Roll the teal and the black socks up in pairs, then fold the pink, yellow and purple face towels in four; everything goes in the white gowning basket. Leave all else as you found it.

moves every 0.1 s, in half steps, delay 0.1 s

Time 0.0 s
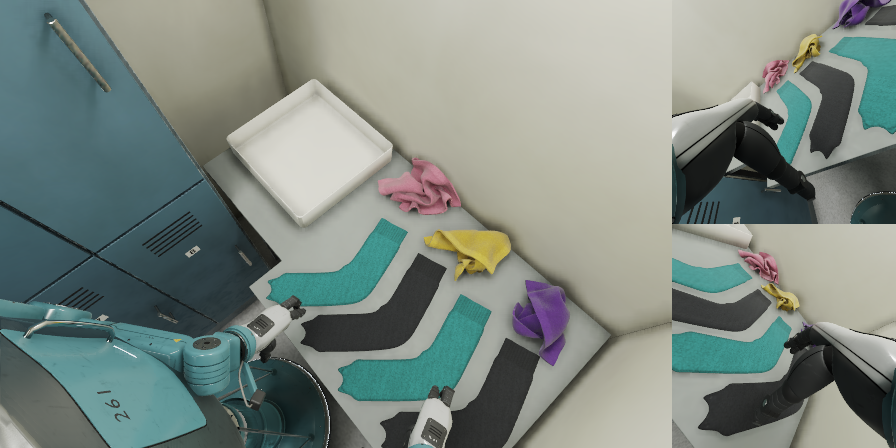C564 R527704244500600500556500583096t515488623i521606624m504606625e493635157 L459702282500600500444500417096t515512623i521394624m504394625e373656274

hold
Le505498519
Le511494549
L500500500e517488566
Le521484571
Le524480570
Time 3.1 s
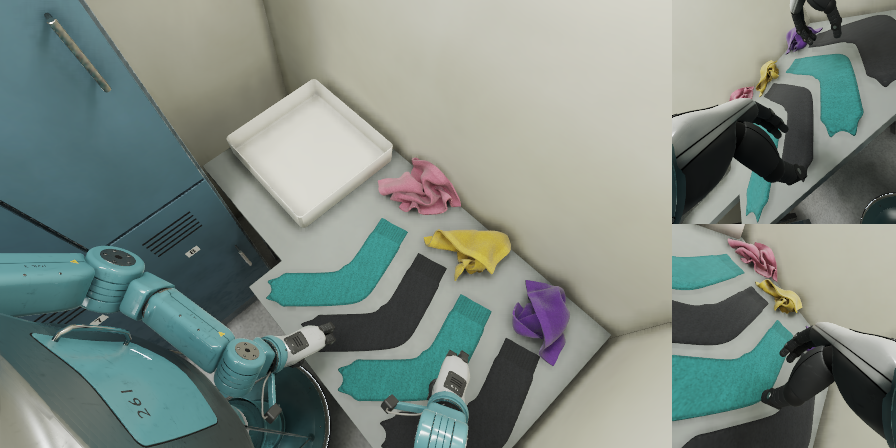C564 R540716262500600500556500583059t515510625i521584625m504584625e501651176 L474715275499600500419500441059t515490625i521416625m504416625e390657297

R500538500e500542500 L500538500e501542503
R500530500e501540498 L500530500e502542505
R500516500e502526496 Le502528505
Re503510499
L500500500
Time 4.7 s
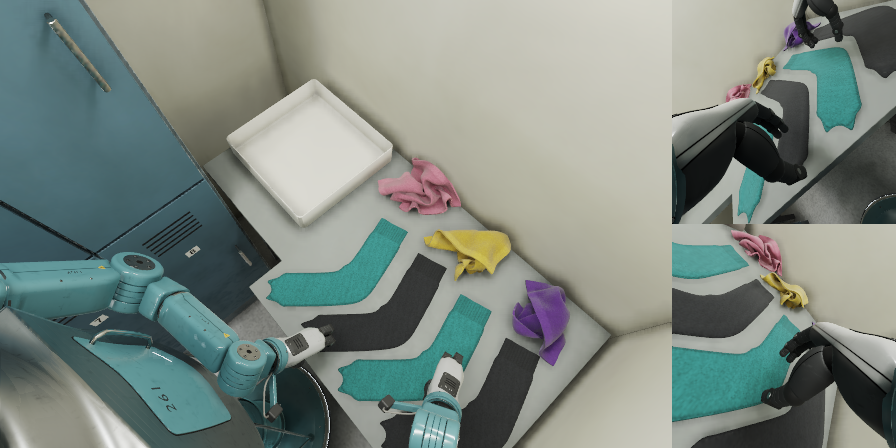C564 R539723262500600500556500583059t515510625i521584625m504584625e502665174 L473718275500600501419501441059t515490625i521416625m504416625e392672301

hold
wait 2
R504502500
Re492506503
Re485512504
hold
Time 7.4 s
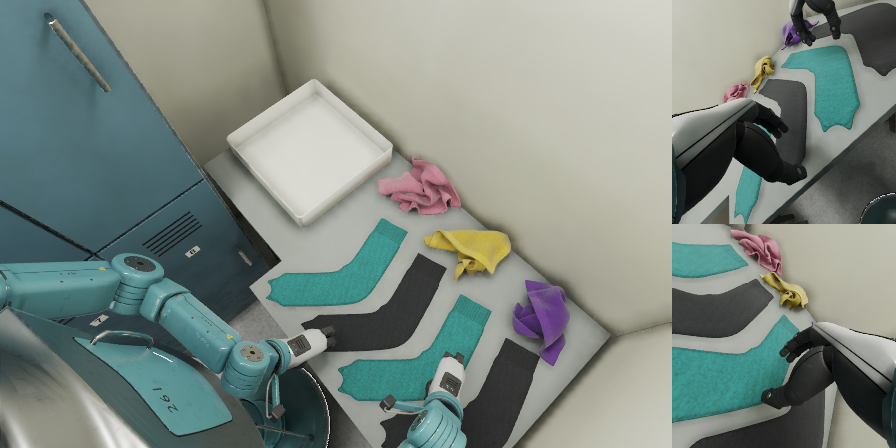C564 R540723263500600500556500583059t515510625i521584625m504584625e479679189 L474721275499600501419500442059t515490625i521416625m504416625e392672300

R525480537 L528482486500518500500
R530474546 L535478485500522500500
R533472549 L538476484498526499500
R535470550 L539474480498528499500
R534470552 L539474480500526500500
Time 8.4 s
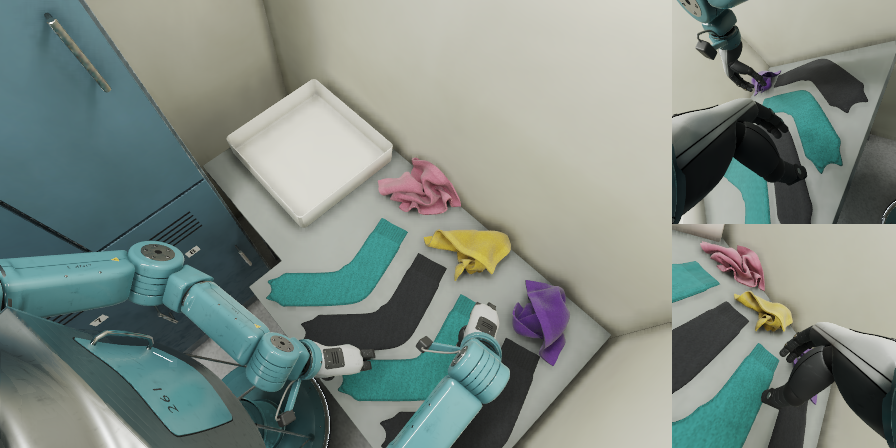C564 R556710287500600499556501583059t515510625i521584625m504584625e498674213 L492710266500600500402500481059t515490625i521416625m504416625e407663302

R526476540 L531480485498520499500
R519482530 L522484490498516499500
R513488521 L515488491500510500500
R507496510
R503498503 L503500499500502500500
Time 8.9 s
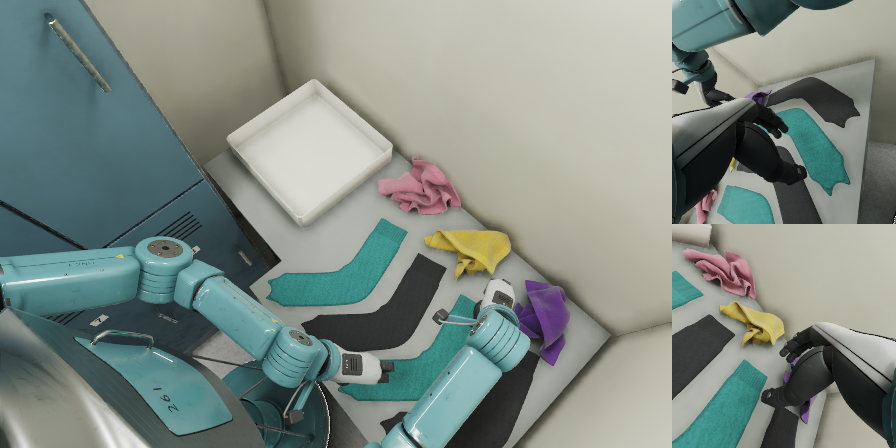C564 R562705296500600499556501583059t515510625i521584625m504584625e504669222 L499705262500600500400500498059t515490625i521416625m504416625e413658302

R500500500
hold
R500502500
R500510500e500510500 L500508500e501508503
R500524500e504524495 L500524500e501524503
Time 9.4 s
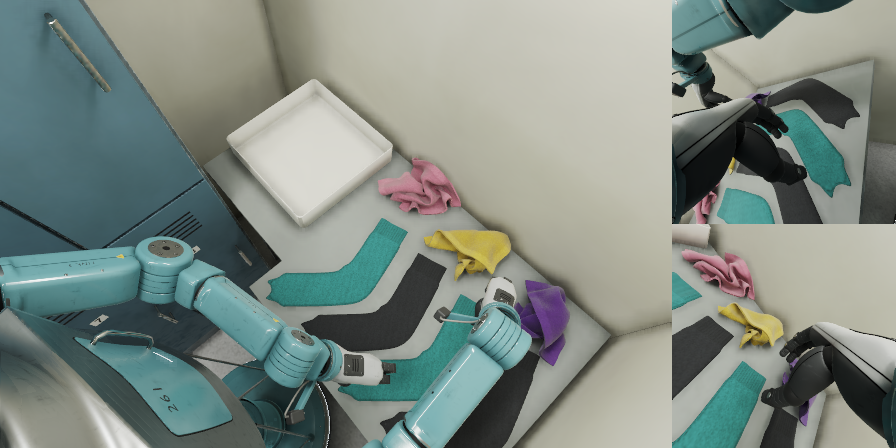C564 R563704296500600500556500583059t515510625i521584625m504584625e504669223 L500704262500600500400500499059t515490625i521416625m504416625e413657302

R500542500e508538492 L500540500e501540503
R500552500e508544491 L500552500e501548503
R500554500e506546492 L500554500e501550503
R500550500e505546493 L500548500e501548503
R500542500e507544494 L500540500e503546503
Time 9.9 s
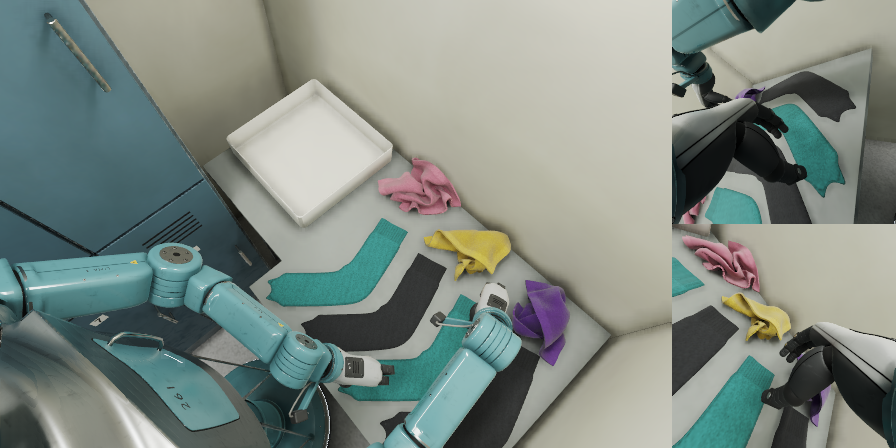C564 R563715296500600499556501583059t515510625i521584625m504584625e505678221 L500715262500600500400500499059t515490625i521416625m504416625e414667302

R500538500e507544494 L500540500e502546505
R500540500e509544495 L500542500e502546505
R500542500e510544493 L500540500e504546506
R500534500e512542492 L500534500e506544507
R500520500e512536492 L500522500e506538507
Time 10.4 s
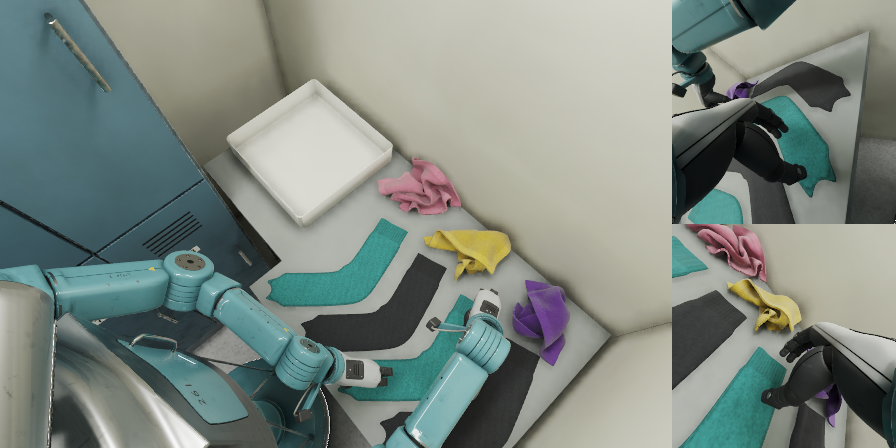C564 R563727296500600500556500583059t515510625i521584625m504584625e507690220 L499727262500600500400500499059t515490625i521416625m504416625e414680303

Re509518495
hold
hold
hold
hold
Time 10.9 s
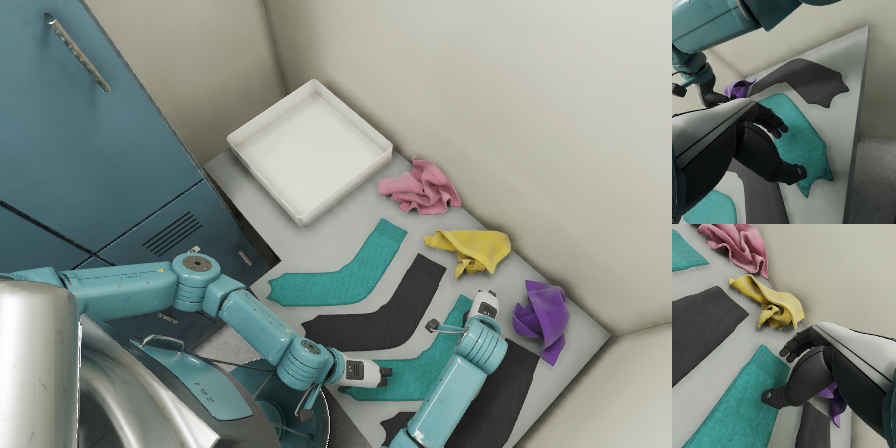C564 R563729296500600500556500583059t515510625i521584625m504584625e509695219 L499729262500600500400500499059t515490625i521416625m504416625e415685304

R500506500 L500506500
R501512498 L500512500
R501520498 L502520501
R499524497 L502524501
R498522499 L501520498
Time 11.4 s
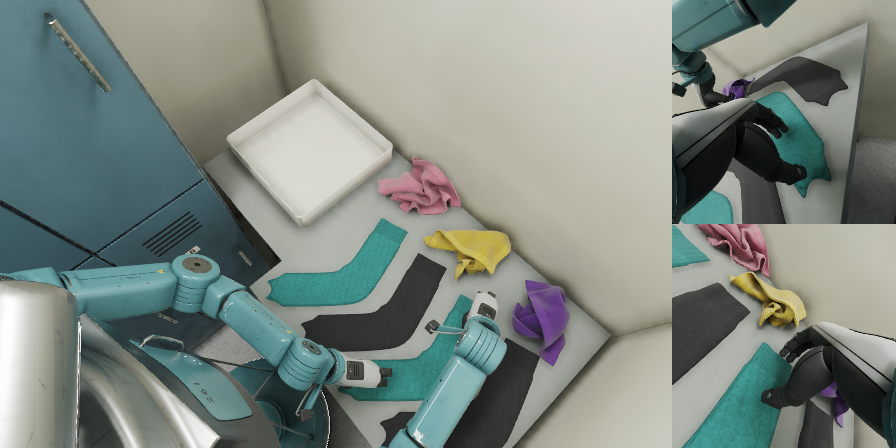C564 R563732296500600500556500583059t515510625i521584625m504584625e509695218 L500732262500600500400500499059t515490625i521416625m504416625e415685304

R498516499 L501514498
R500508500 L500508500
hold
hold
hold
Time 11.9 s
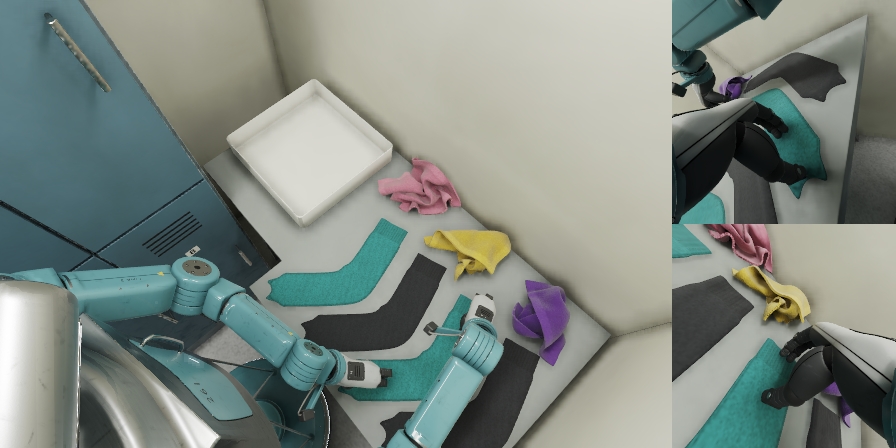C564 R563735296500600500556500583059t515510625i521584625m504584625e508695218 L500735262500600500400500499059t515490625i521416625m504416625e414686303

R500502500 L500502500
R500504500 L500504500
R500506500 L500506500
R500506500 L500506500
R500506500 L500506500
R500506500 L500506500
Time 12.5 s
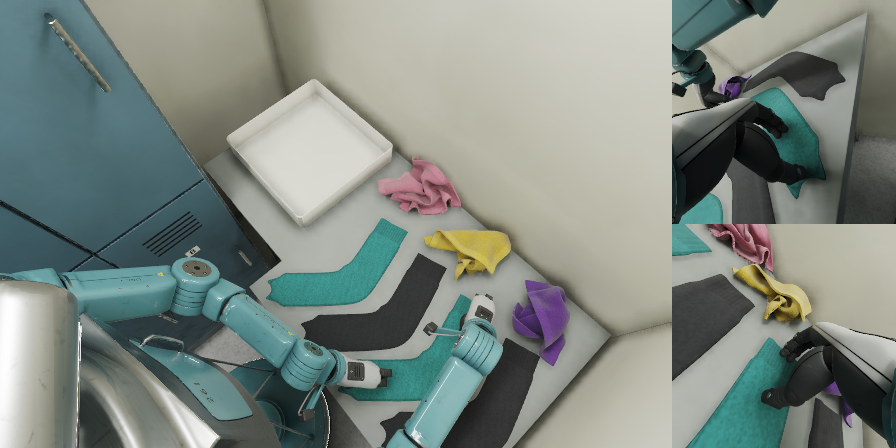C564 R563736296500600500556500583059t515510625i521584625m504584625e508696218 L500736262500600500400500499059t515490625i521416625m504416625e414686303

R500508500 L500506500
hold
R499508497500500500500
L500506500
Rt500501500i500499500
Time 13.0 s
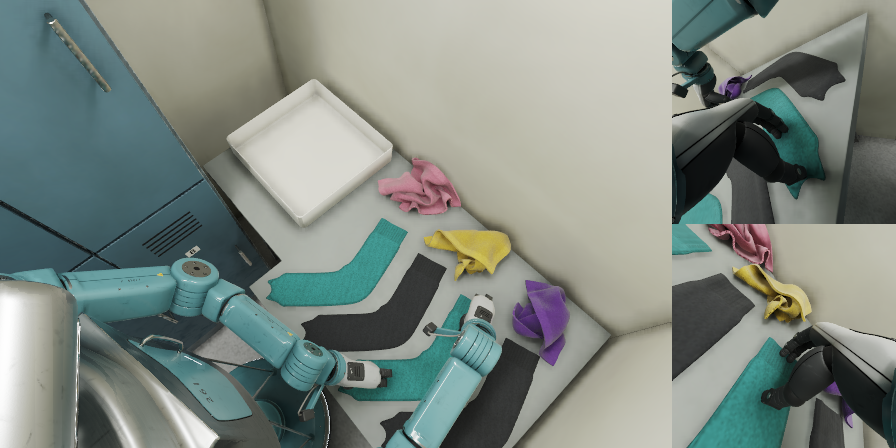C564 R563736296501600500556499583060t515509625i521584625m504584625e508696218 L500736262501600500400501499059t515491625i521416625m504416625e414687302

R500508500
hold
Lt500499500i500501500
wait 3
R499508497t500505500i500495500m500495500 Lt500495500i500505500m500505500
R498508495 L502508501
R496508494i500495500m500495500 L504506502i500505500m500505500
R498506495t500505500i500495500m500495500 L505506502t500496500i500505500m500505500
R498506495i500495500m500495500 L505506502t500496500i500505500
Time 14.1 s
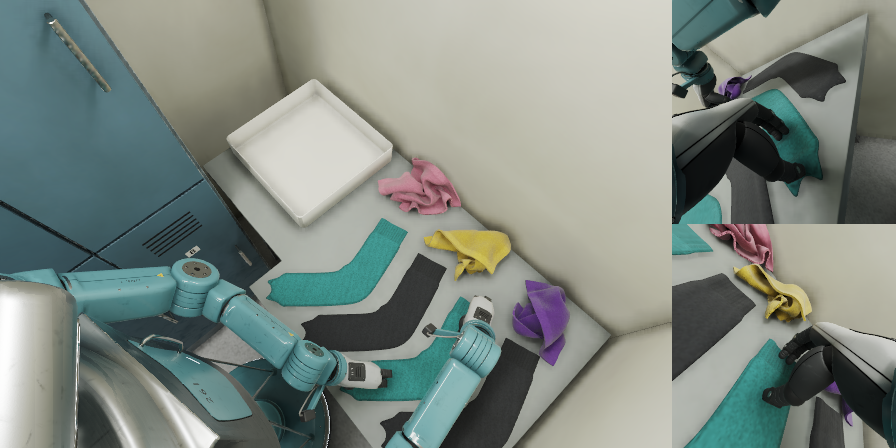C564 R562736296500600500556500583051t515512624i521579625m504579625e507696217 L501736262501600500400501499051t515487625i521421625m504421625e414686302

R498508495t500504500i500495500m500495500 L504508502t500496500i500505500m500505500
R496506494t500504500i500495500m500495500 L504506502t500496500i500505500m500504500
R496506494t500505500i500495500m500495500 L504506502t500496500i500505500m500504500
R498508495t500505500i500495500m500496500 L505508502t500495500i500505500m500504500
R496508494t501505500i500495500m500496500 L505508502t500495500i500505500m500504501
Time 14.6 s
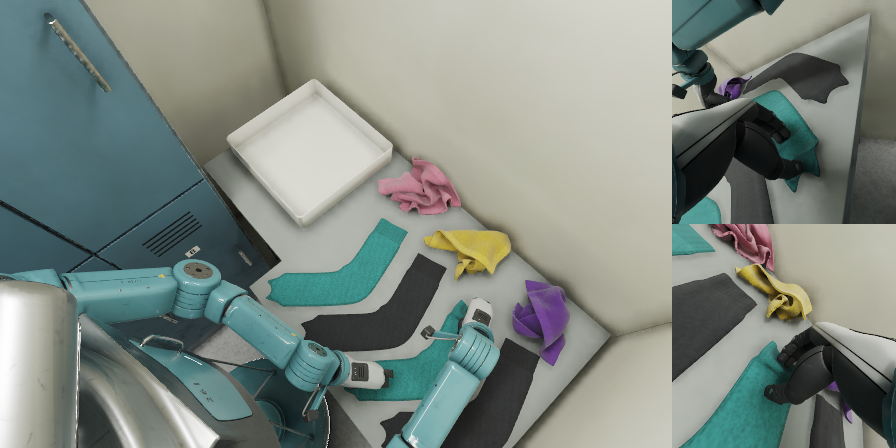C564 R561736294500600500556500583039t515517624i521571625m504571625e507696216 L502736262501600500400501499040t515482625i521427625m504427625e415686301

R497508492t501505500i500495500m500496500 L504506502t500495500i500505500m500504501
R499506493t501505500i500495500m500496500 L504506502t500495500i500505500m500505500
R498506495t500505500i500495500m500496500 L504508502t500495500i500505500m500505500
R496508494t500505500i500495500m500496500 L505508502t500495500i500505500m500505500
R496508494t500505500i500494500m500496500 L505506502t500494500i500505500m500505500
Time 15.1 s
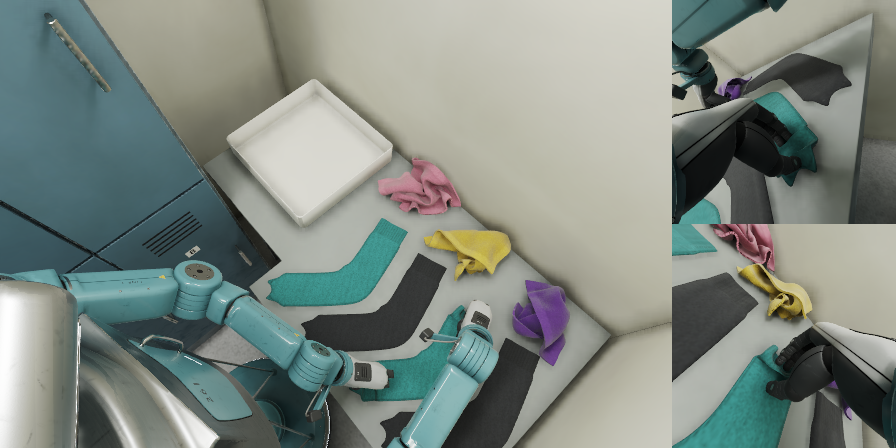C564 R561736293500600500556500583026t515523625i521564626m504565625e506697215 L504736262501600500400501499026t515476625i521434625m504435625e416685301

R498506495t501505500i500494500m500496500 Lt500494500i500505500m500505500
R498506495t501506500i500494500m500496500 L504506502t500494500i500505500m500505500
R497508492t500506500i500494500m500496501 L504508502t500494500i500505500m500505500
Rt500506500i500494500m500496501 L505508502t500494500i500506500m500505500
R498508495t500506500i500494500m500495500 Lt500494500i500506500m500505500
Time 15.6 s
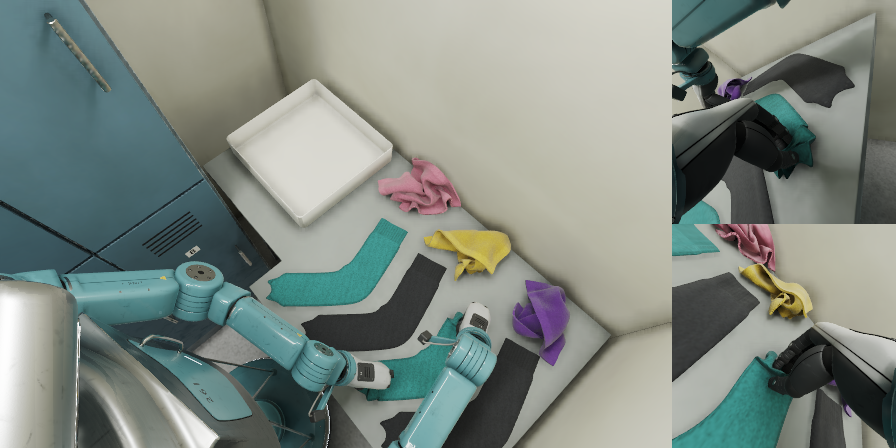C564 R560736292500600500556500583012t515530625i521555626m504559626e506697214 L505736262501600500400501499011t515468625i521441626m504442625e418685300

R498506495t500506500i500493499m500494500 L504506502t500493500i500506500m500505500
R497506492t500507499i500493498m500494499 L504506502t501493499i500507499m500505500
Rt500507500m500494500 L504508502t501492499i500507499m500505500
Rt500507499i500498499m500495499 Lt501495499i500507499m500506500
Rt500502499m500495499 Lt501493498i500503499m500501499
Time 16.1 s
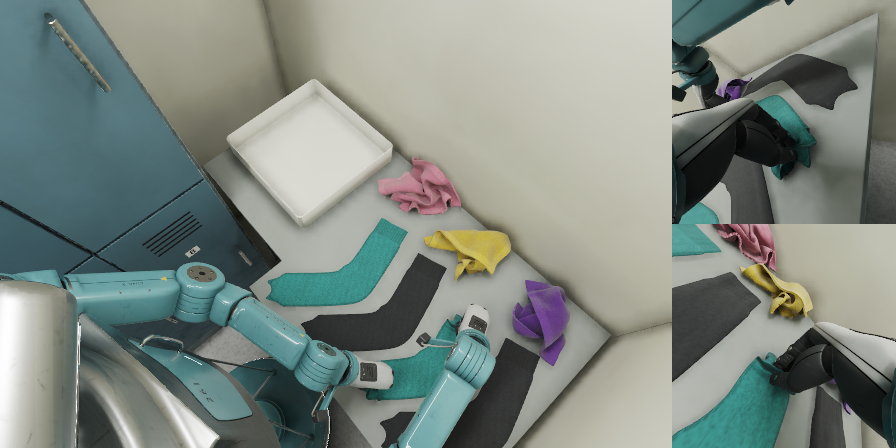C564 R559736291500600500556500583001t515535625i521551626m504551626e505698212 L506736262501600500400501499001t514465626i521447626m504448626e418684299

R501508498t501514495i499490496m500496497 L499506502t502482494i499510496m500505497
Rt502524491i498483493m500493496 Lt503471489i498516493m501508495
Rt504532486i497478490m501491495 L499506502t504464484i498520490m501511494
Lm501510495
Rt504531486 Li495518491
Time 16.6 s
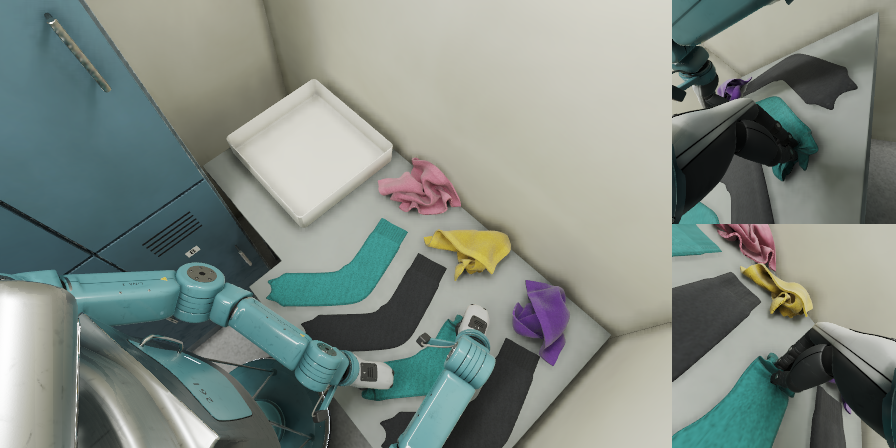C564 R559736291500600500556500583000t515537625i520550625m504549625e505698212 L506736262500600500400500499000t514464626i523451625m504451625e419684299

Ri498479490
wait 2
R498500499 L498498504
R498490499 L498488504
R499472502 L498472504
R498456505 L496458505
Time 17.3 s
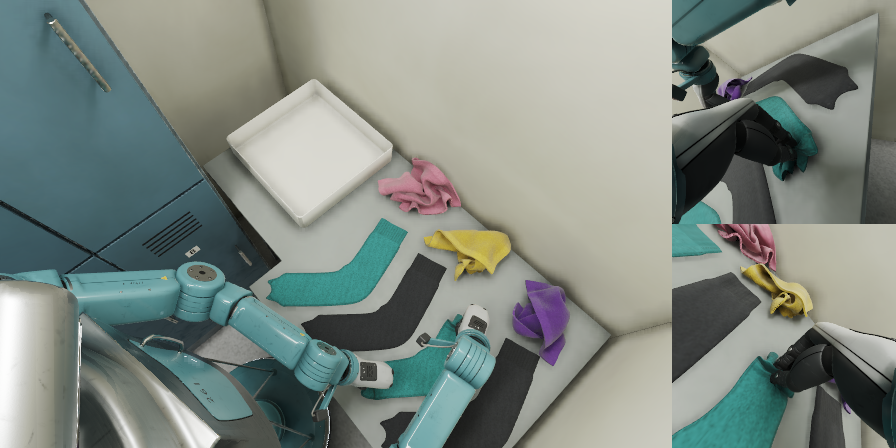C564 R559735291500600500556500583000t515537625i521549625m505548625e505698212 L506735262500600500400500499000t514463626i522450626m505450625e418684300

R492450508 L494452508e505478528
R491450511 L491450511e507470538
R489452515 L487452514e505472537
R486456516 L486458516e501474538
R482458521 L482460521e499470541
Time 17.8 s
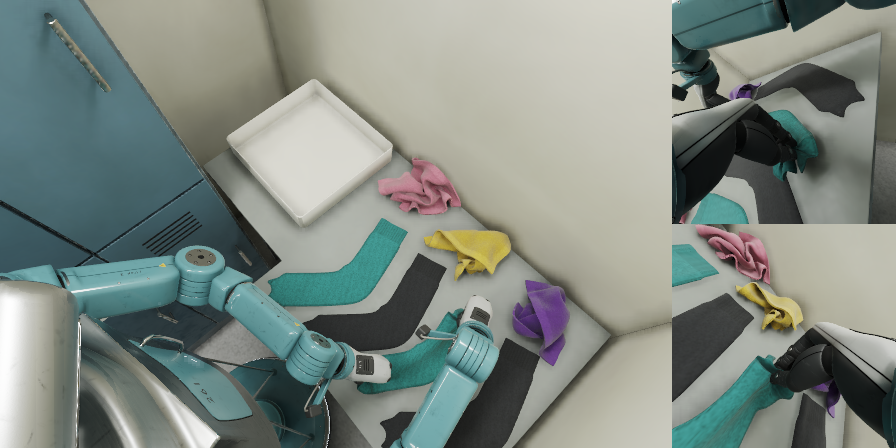C564 R557723293500600500556500583000t515537625i521549625m505548625e508696214 L504723265500600500400500499000t514463626i522450626m505450625e420679307

R478462525 L478462525e492476542
R470464533 L473464532e485478544
R467468536 L469468536e482470551
R469472536 L469472536e478472549
R470480533 L470480533e476484540
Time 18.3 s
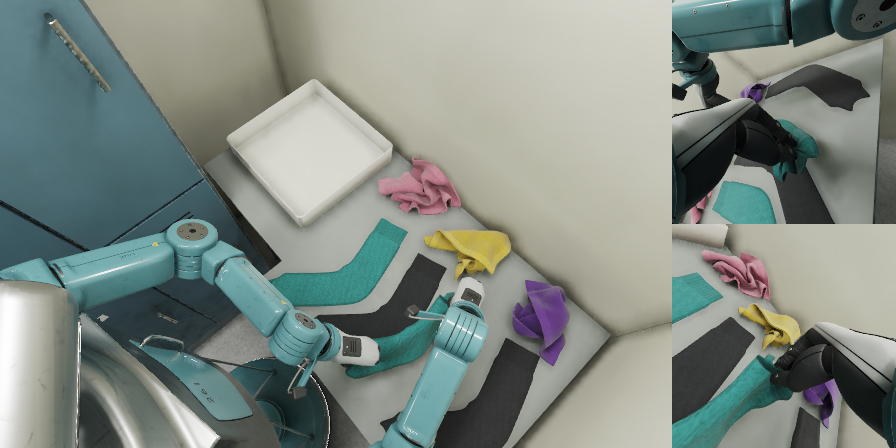C564 R550713301500600500556500583000t515537625i521549625m505548625e508695222 L498713272500600500400500499000t514463626i522450626m505450625e417672319

R477486527 L476486524
R486490518 L484492517
R492496508 L492496509
R497500503
hold
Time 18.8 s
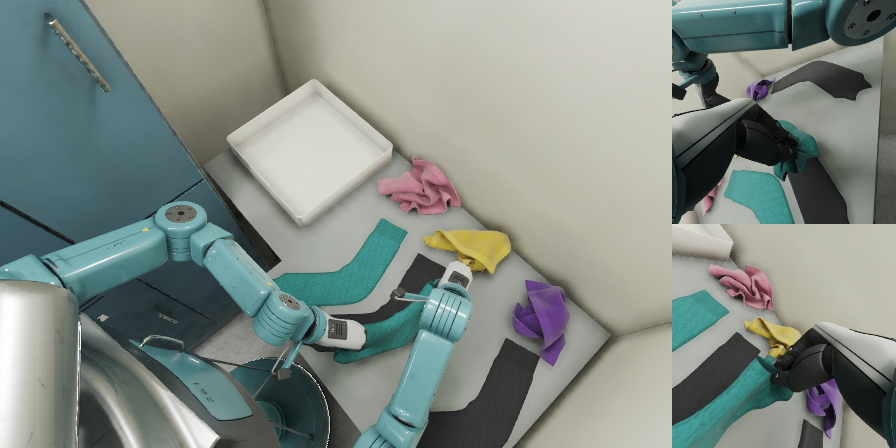C564 R545709307500600500556500583000t515537625i521549625m505548625e507694227 L492709278500600500400500499000t514463626i522450626m505450625e412669326

hold
hold
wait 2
R494500504 L494500504
R487500510 L487500510
R478500516 L478502516
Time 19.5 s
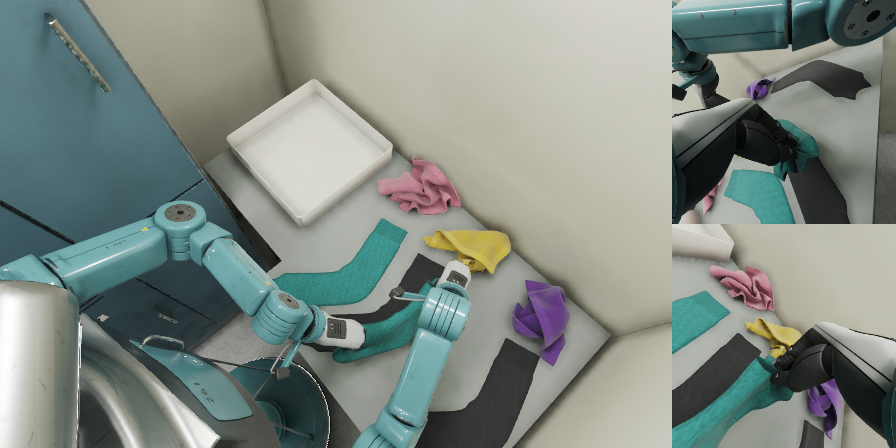C564 R544709307500600500556500583000t515537625i521549625m505548625e507694227 L491709279500600500400500499000t514463626i522450626m505450625e412669326

R471502522 L471502522
R465502526 L465502526
R461502529 L462502527
R462502531 L463504530
R464504532e493498516 L465504530
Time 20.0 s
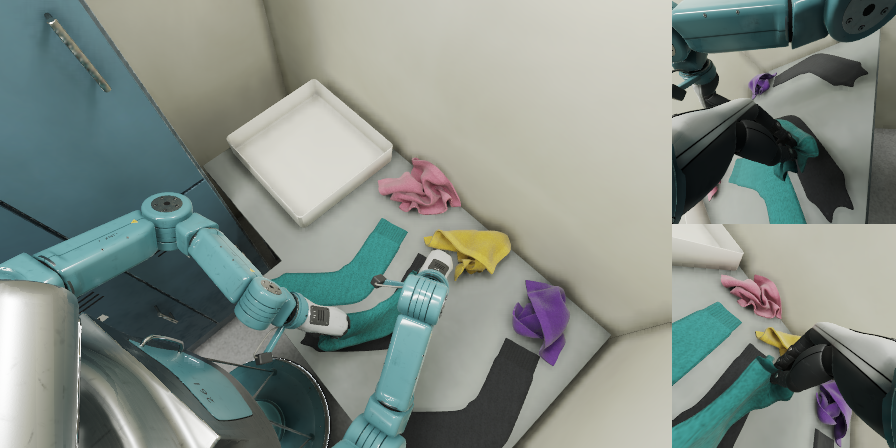C564 R536710314500600500556500583000t515537625i521549625m505548625e504695232 L483710285500600500400500499000t514463626i522450626m505450625e404670331

R465506530e501494512 L466506529
R467506529e501494513 L467506529
R469506530e502492514 L467508529
R469508530e505492513 L469508530
R472508529e501492513 L472508529
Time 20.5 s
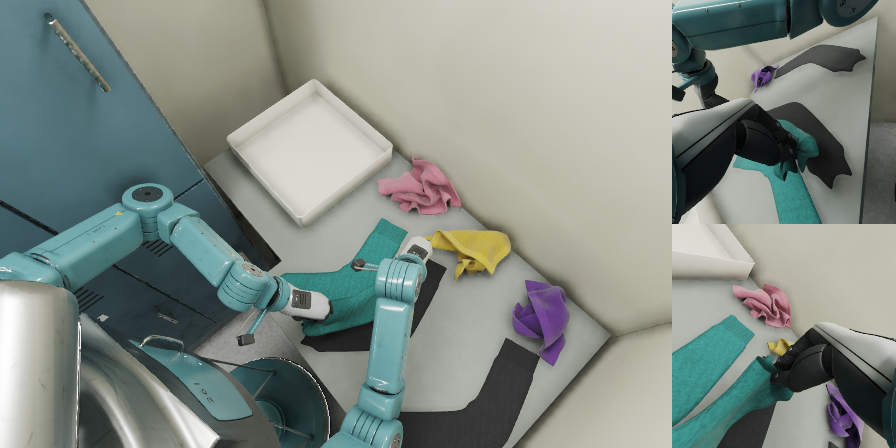C564 R527711322500600500556500583000t515537625i521549625m505548625e503693236 L474711293500600500400500499000t514463626i522450626m505450625e393670337

R472510529e502492516 L473510527
R474512530e507488514 L475512528
R476516529e510488513 L476516531
R472518534e510486513 L469520545
R495492496e497504497 L490500502498500499500 B500500500
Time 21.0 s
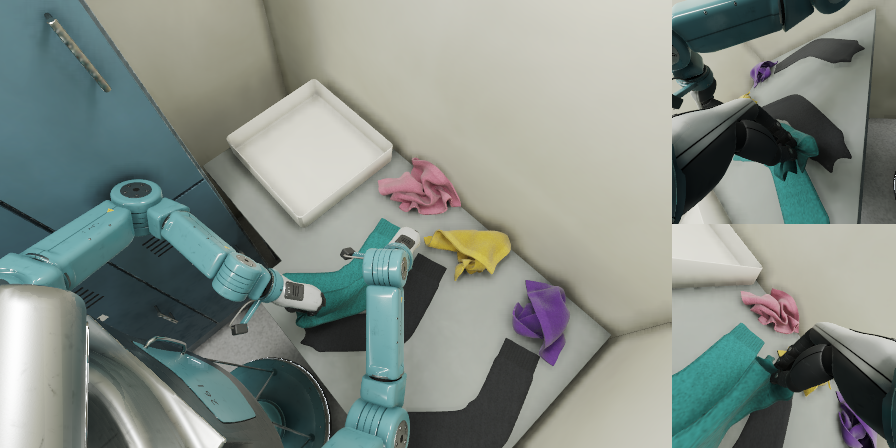C564 R521715329500600500556500583000t515537625i521549625m505548625e505690240 L470713296500600500400500500000t514463626i522450626m505450625e385670340

L491502505
hold
hold
R497498503
L498500499
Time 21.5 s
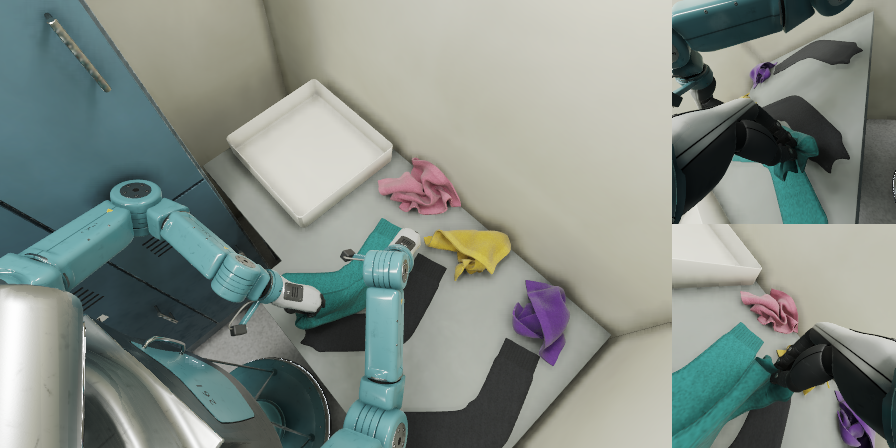C564 R522714327500600500556500583000t515537625i521549625m505548625e504691239 L470713296500600499400500500000t514463626i522450626m505450625e385670340

L502500495
L507498490
L511500490
hold
hold
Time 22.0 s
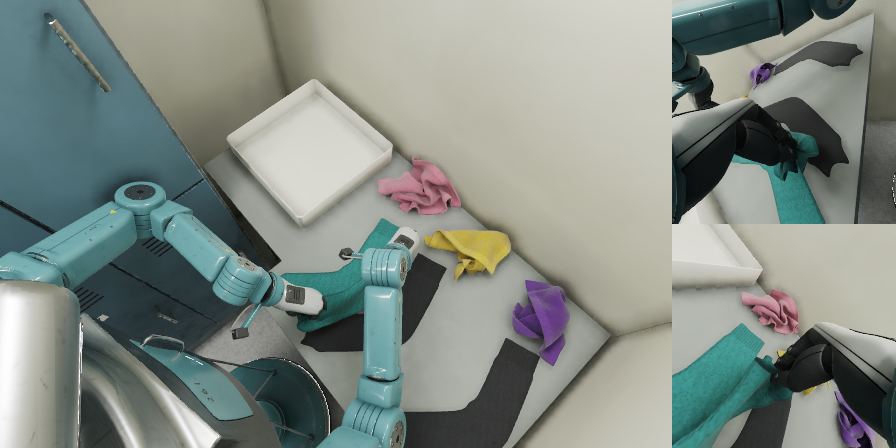C564 R522714328500600500556500583000t515537625i521549625m505548625e504691239 L472713294500600499400500499000t514463626i522450626m505450625e388671339

hold
hold
hold
hold
hold
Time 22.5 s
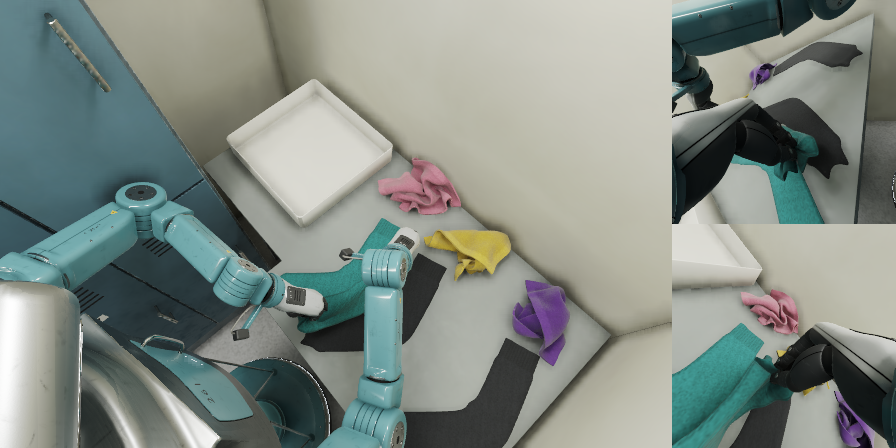C564 R522714328500600500556500583000t515537625i521549625m505548625e504691239 L472713294500600499400500500000t514463626i522450626m505450625e388671338

hold
hold
hold
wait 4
Le493532482
Le487562459
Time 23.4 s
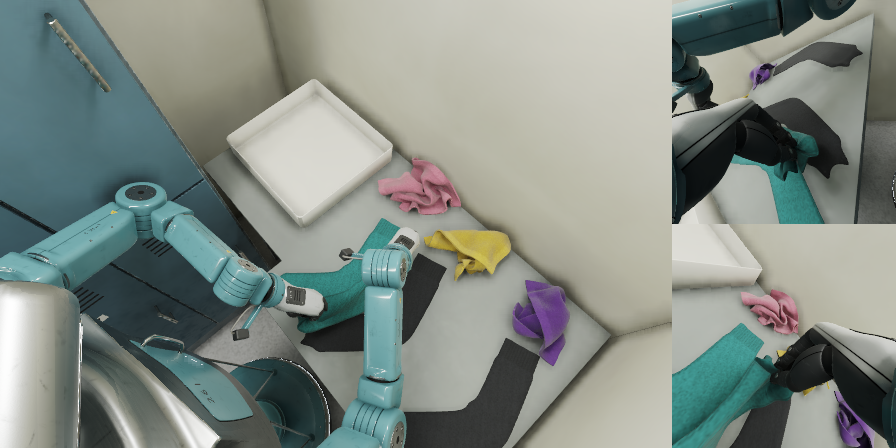C564 R522714328500600500556500583000t515537625i521549625m505548625e504691239 L472713294500600499400500500000t514463626i522450626m505450625e388671338

Le485572445
L500500500e487568440
Le492566433
Le496562429
Le499556423
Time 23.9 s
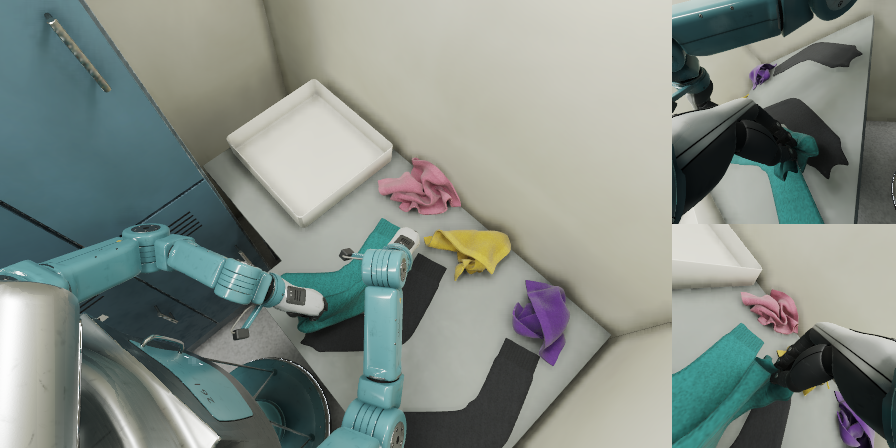C564 R522714328500600500556500583000t515537625i521549625m505548625e504691239 L472713294500600499400500500000t514463626i522450626m505450625e385688325

Le503550418
Le507544414
Le511538411
Le511526426
hold
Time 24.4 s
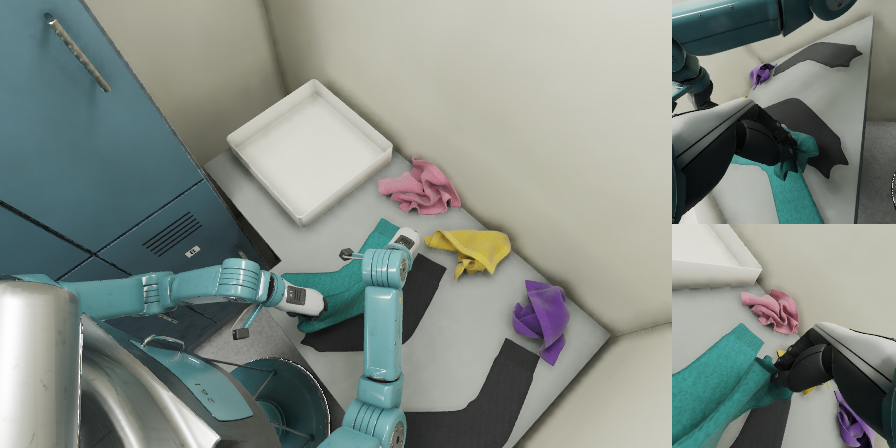C564 R522714328500600500556500583000t515537625i521549625m505548625e504691239 L472713294500600498400500500000t514463626i522450626m505450625e386701303

hold
hold
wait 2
R498504504 L496504505
R494508508 L493508512e486498518
R491512516e503494508 L489514521e477494533
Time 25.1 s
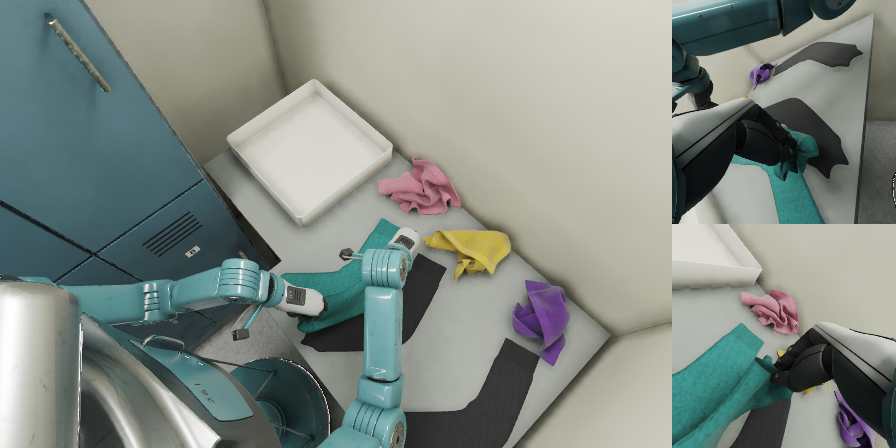C564 R522714328500600500556500583000t515537625i521549625m505548625e504691239 L471714294500600499400500500000t514463626i522450626m505450625e386702298

R489518521e509488510 L483518530e467490545
R488522523e503490512 L478522536502498501500e460488546
R484524526e500490515 L477524538e460492532
R484522526e504488515 L479522537
R486520522e501492513 L482520531
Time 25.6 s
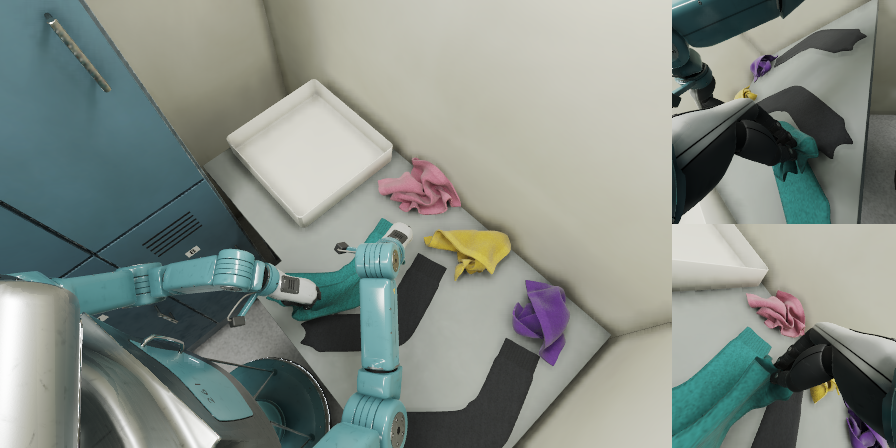C564 R519719333500600500556500583000t515537625i521549625m505548625e505689242 L467718302500600500400500499000t514463626i522450626m505450625e378700308

R491514516 L485516524
R493510510 L490512518
hold
R499502502
hold
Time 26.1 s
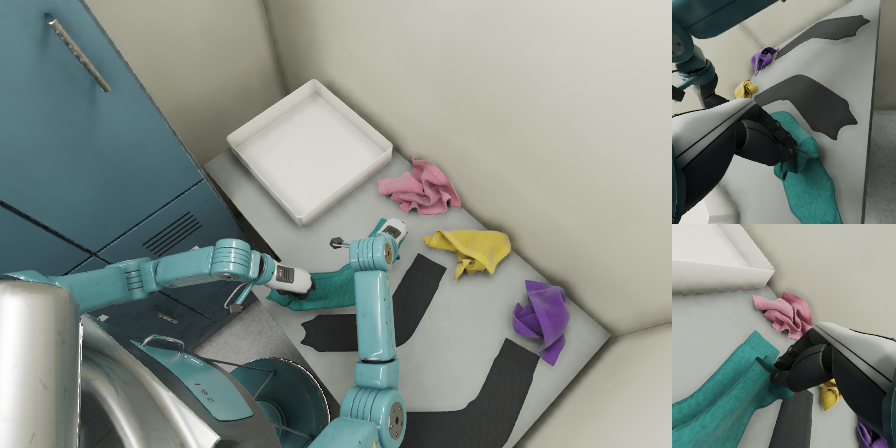C564 R516722337500600500556500583000t515537625i521549625m505548625e504688245 L464722308500600500400500499000t514463626i522450626m505450625e373700310

hold
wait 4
Le503508479
Le510518458
Le513522445
Le512516457
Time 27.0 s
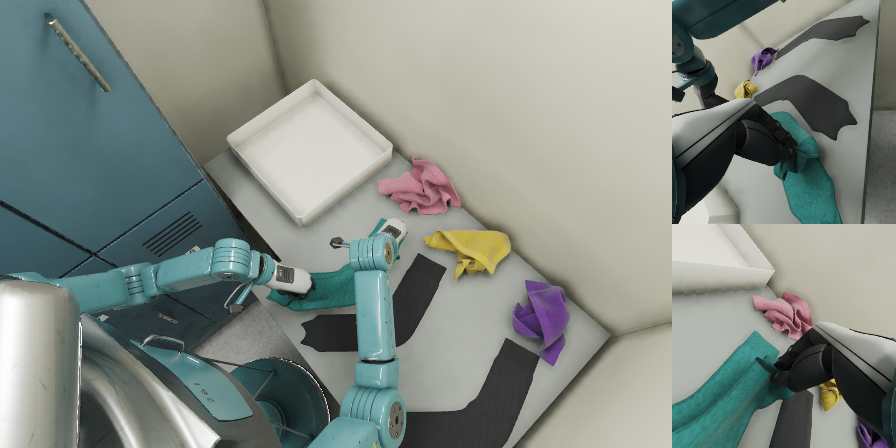C564 R516722337500600500556500583000t515537625i521549625m505548625e504688245 L464722308500600500400500499000t514463626i522450626m505450625e374702306

hold
hold
hold
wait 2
R497504503 L497504503
R495510507 L494508508e487496514
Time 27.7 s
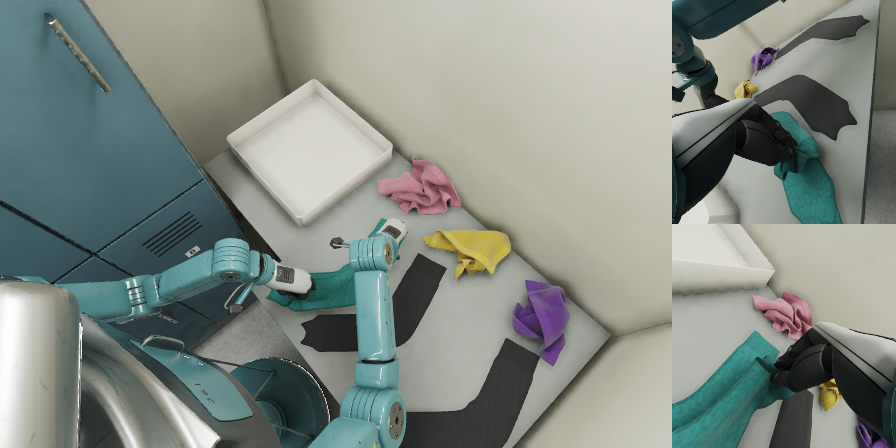C564 R516722337500600500556500583000t515537625i521549625m505548625e504688245 L464722308500600500400500499000t514463626i522450626m505450625e375703300

R493516512 L492516514e483496514
R492522518 L490524518e481498509
R490528518 L490530518
R490532518 L490534518
R491532516 L491532516
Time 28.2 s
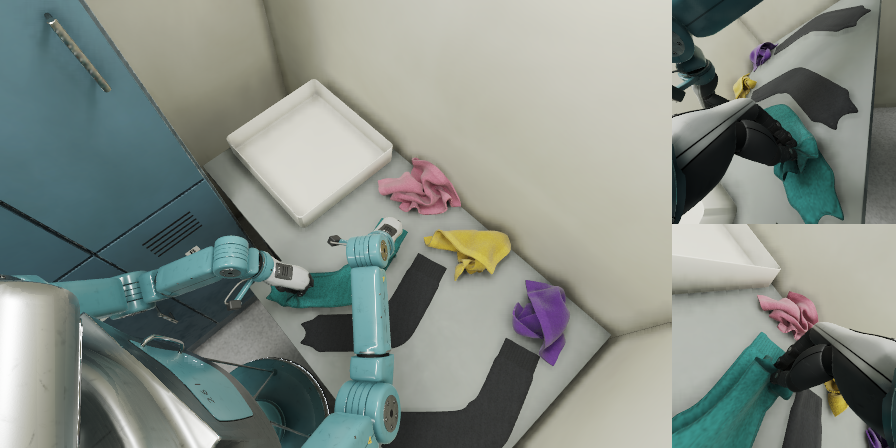C564 R514727341500600500556500583000t515537625i521549625m505548625e502688248 L462727312500600500400500499000t514463626i522450626m505450625e371703303

R492528514 L492530514
R496522509 L494522508
R498514505 L498514505
R499508502 L499508502
hold
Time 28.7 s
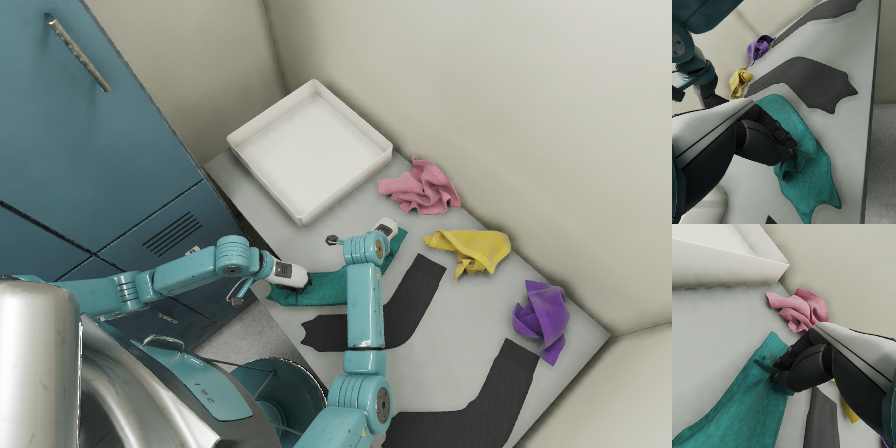C564 R513734344500600500556500583000t515537625i521549625m505548625e499688250 L460734315500600500400500499000t514463626i522450626m505450625e368703303

hold
hold
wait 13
R497502503 L498502504
R495504507 L498504505
R497504507 L497504507
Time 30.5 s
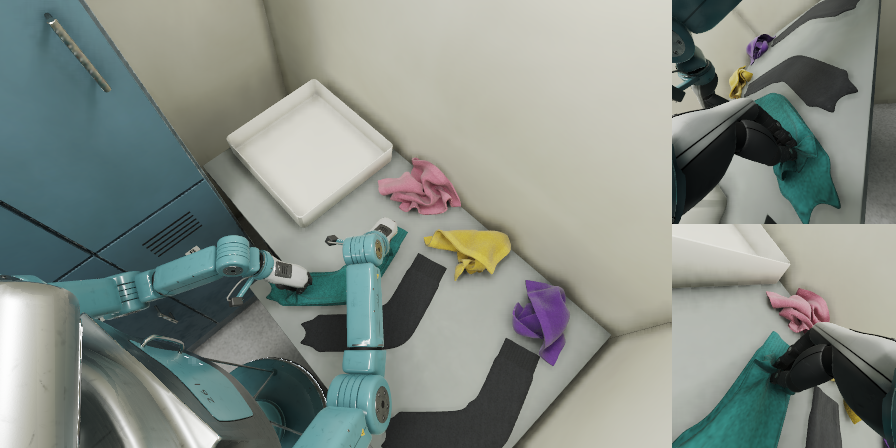C564 R512734344500600500556500583000t515537625i521549625m505548625e498688250 L460734315500600500400500499000t514463626i522450626m505450625e368703303

R498504505 L495504507
R498504504 L496504505
hold
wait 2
R501500503t503526489i498484493m499496497 L497500501t504470488i497515493m499506496
Rt501505497i500506501m499512501 L496500500t502493496i499493501m499490500
